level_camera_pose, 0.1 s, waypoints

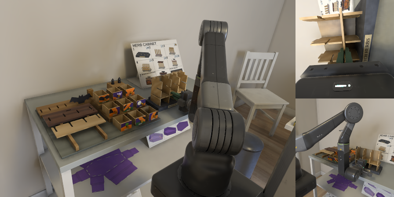R 174 479 1014, -62 0 78, 0 100 0, 4. Base. Camera 547, 3 45 89, 100 -7 0
R543620503438500578500600500004 B500500500

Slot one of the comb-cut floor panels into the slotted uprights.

R543620503438500579500600500000
